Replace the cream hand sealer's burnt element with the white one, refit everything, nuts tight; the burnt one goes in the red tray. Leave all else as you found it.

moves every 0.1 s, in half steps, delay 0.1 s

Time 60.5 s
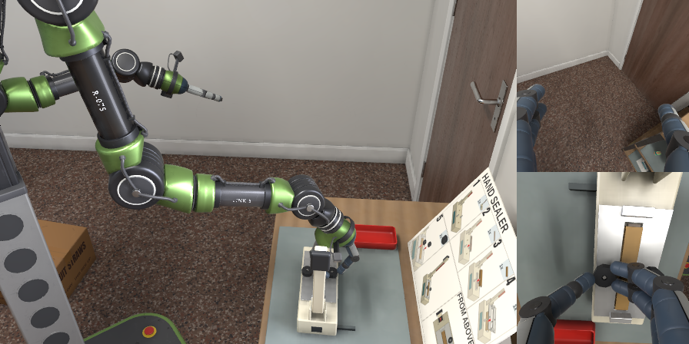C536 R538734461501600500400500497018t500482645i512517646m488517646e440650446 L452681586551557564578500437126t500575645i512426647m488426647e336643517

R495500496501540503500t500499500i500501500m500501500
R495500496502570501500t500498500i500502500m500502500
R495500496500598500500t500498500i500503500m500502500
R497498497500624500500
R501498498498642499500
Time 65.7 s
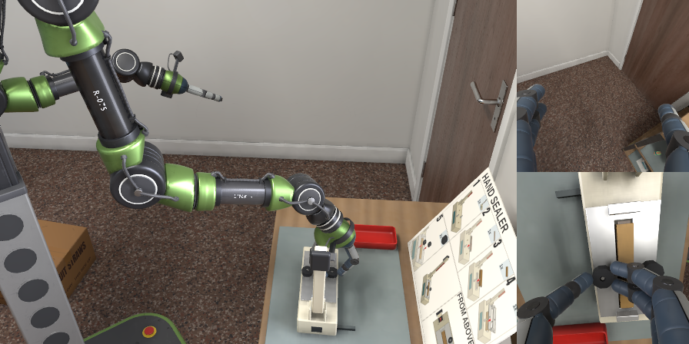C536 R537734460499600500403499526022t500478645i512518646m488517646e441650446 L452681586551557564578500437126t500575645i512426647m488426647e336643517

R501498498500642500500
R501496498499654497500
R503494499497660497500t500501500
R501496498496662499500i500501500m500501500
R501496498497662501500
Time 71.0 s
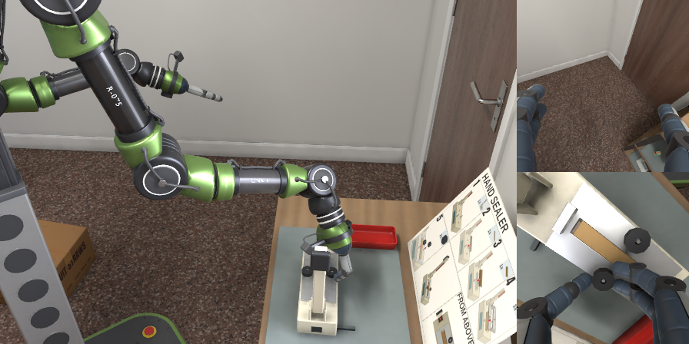C536 R537734460500600501460499592023t500479645i512519646m488519646e455647452 L452681586551557564578500437126t500575645i512426647m488426647e336643517

R498496499497662501500i500501500
R498494499499662502500
R496494499501662504500
R496494499501652504500
R496496499501610504500
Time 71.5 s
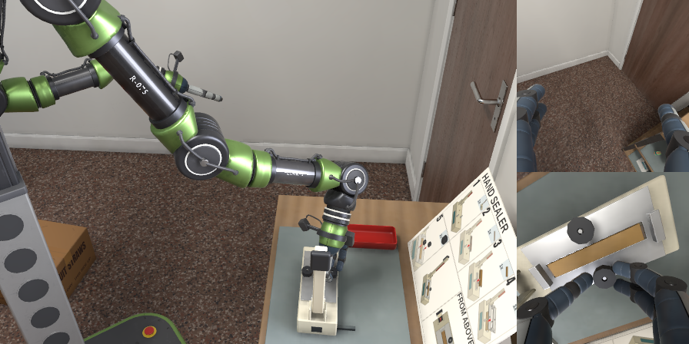C536 R537734460502600500562499578023t500480645i512520646m488519646e474638455 L452681586551557564578500437126t500575645i512426647m488426647e336643517

hold
hold
R497496501502510501500
hold
hold
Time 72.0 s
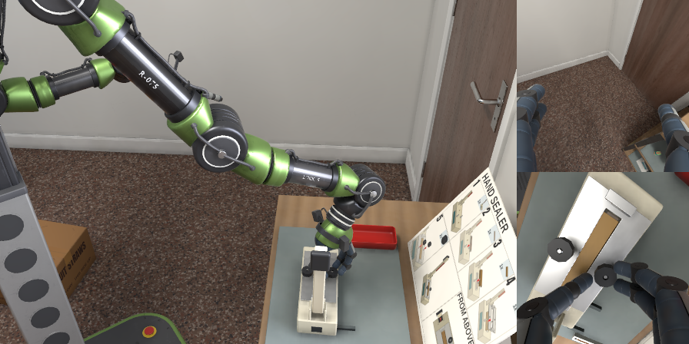C536 R537734460500600499587500550023t500480645i512521646m488519646e478636454 L452681586551557564578500437126t500575645i512426647m488426647e336643517

hold
R498498499500498500500t500503501i500501500m500497501
R498498499500494500500
R498498499500490500500m500497500
R498498499500478500500t500501499i500497499m500499499
R498498499501442498500t500504498i500494499m500497498
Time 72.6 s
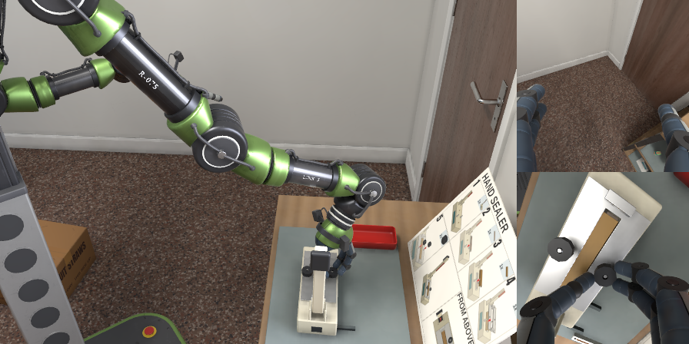C536 R537734460500600500586500552021t500482646i512522646m488518647e478636454 L452681586551557564578500437126t500575645i512426647m488426647e336643517

R498498499501398498500t500502498i500495499m500498499
R498498499500366500500t500503498
R497498501498350499500t500504498m500498499
R498498499498344499500t500505499i500496499m500497499
R498498499498340499500t500506499i500495499m500496499
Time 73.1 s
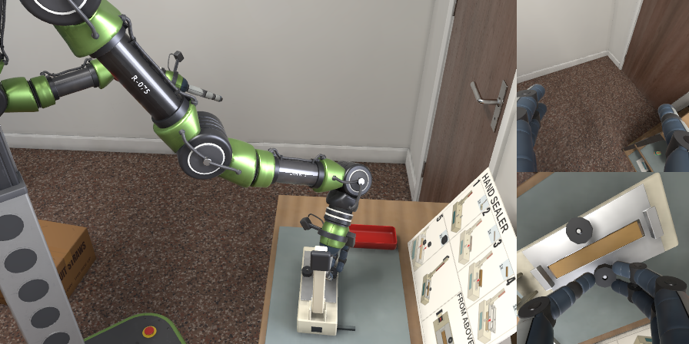C536 R538734460500600501539499592018t500483644i512519646m488517646e469641455 L452681586551557564578500437126t500575645i512426647m488426647e336643517

R496496499498338499500t500507498m500495499
R496498501496338499500t500508497i500494498m500494498
R496498501497342497500
R496498501499346497500t500510497i500493498m500493498
R494498498499358496500
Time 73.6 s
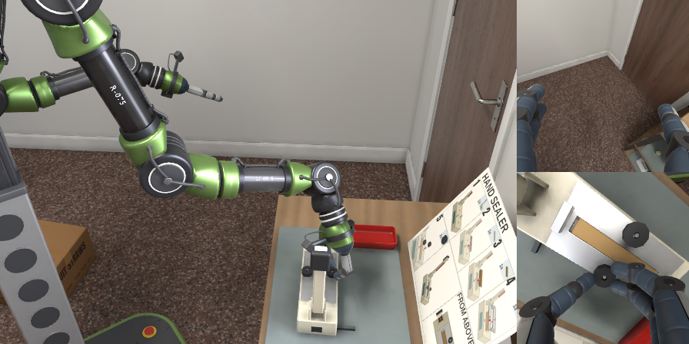C536 R538734460498600500430499571017t500483644i512517646m488516646e447649449 L452681586551557564578500437126t500575645i512426647m488426647e336643517

R494498498499374496500
R495498496501388496500
R497498497501420496500
hold
hold
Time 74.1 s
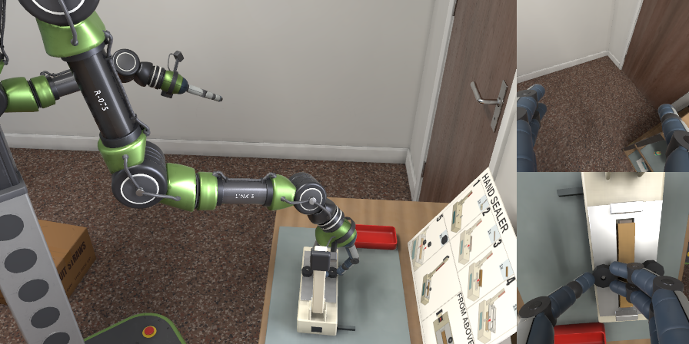C536 R538734461499600499400499506016t500482645i512516646m488515646e440650446 L452681586551557564578500437126t500575645i512426647m488426647e336643517

hold
hold
hold
R498498499500500500500
hold
hold
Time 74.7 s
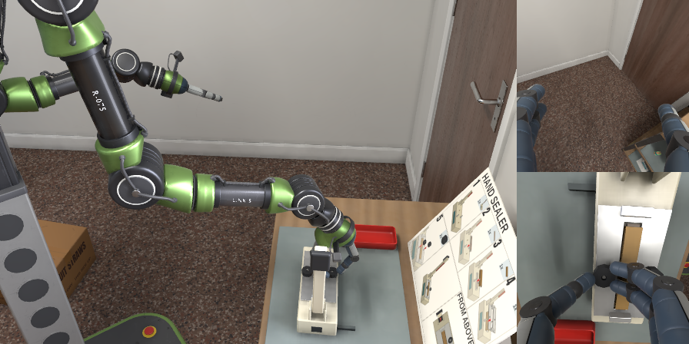C536 R538734461500600499400500497016t500482645i512517646m488515646e439650446 L452681586551557564578500437126t500575645i512426647m488426647e336643517

hold
R497498497502504501500t500510496i500495498m500495498
R497498495502514501500t500504498i500498499m500498499
R495500494502542501500t500499500i500501500m500501500
R495500494502572501500t500498500i500502500m500501500
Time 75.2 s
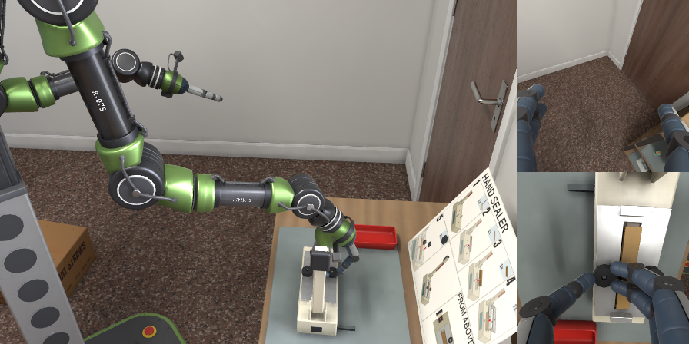C536 R538734460500600500400500503018t500482645i512517646m488516646e440650446 L452681586551557564578500437126t500575645i512426647m488426647e336643517

R495500496500598500500t500497500i500503500m500503500
R497500497500624500500m500502500
R499498497500642500500i500501500
R503496499499654497500
R503496499499660497500
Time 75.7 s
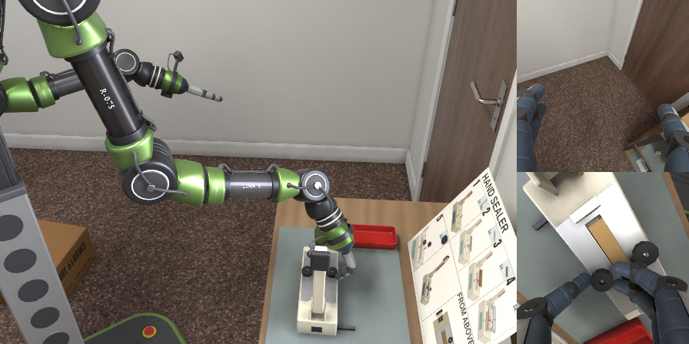C536 R537734460499600501433498574024t500478645i512520646m488519646e448649449 L452681586551557564578500437126t500575645i512426647m488426647e336643517

R503496499496662499500
R501496498497662501500m500501500
R498494499497662501500
R496494499499662502500
R496496499501662503500i500501500
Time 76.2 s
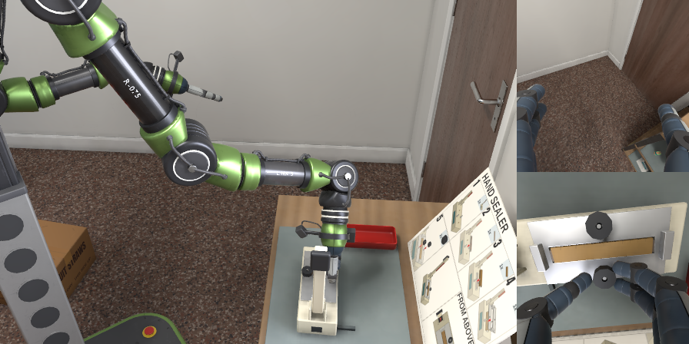C536 R537734460502600500534499594024t500478645i512520646m488520646e467642455 L452681586551557564578500437126t500575645i512426647m488426647e336643517

R496496499501652504500
R496494499501610504500
Rt500499500m500501500
R496496501501526503500
hold
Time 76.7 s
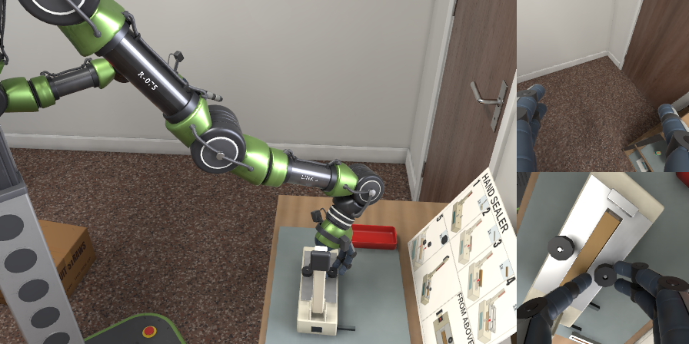C536 R537734460500600499586500551026t500478645i512521646m488521646e478636454 L452681586551557564578500437126t500575645i512426647m488426647e336643517

hold
hold
Rt500504500i500501500m500495500
R498498499500496500500
R498498499500490500500m500495500
R498498499500478500500t500499500m500499500
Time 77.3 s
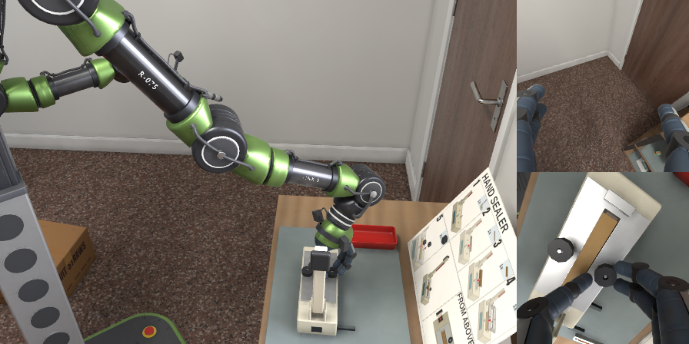C536 R537734460500600500586500551022t500481645i512522646m488518647e478636454 L452681586551557564578500437126t500575645i512426647m488426647e336643517

R497498501500440500500t500502500i500497500m500498499
R498498499500398500500t500506498i500494499m500495498
R500498500500366500500t500510496i500492498m500492497
R497498501500350500500
R497498501498342499500t500509497i500493498m500491498
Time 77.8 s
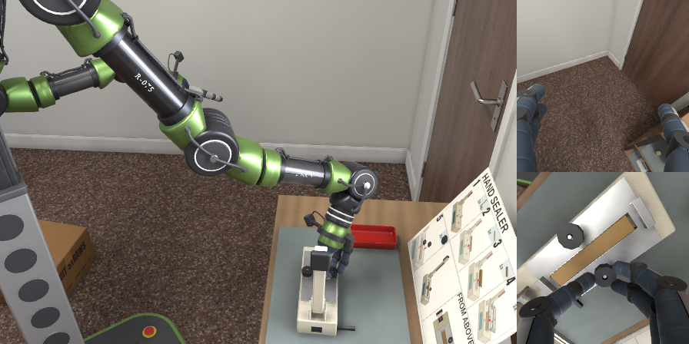C536 R538734460500600501549499587017t500483644i512519646m488516646e469641455 L452681586551557564578500437126t500575645i512426647m488426647e336643517

R496496501498340499500
R496496501496338499500
R496496499496338499500m500493497
R494498498499340497500
R494498498499344497500
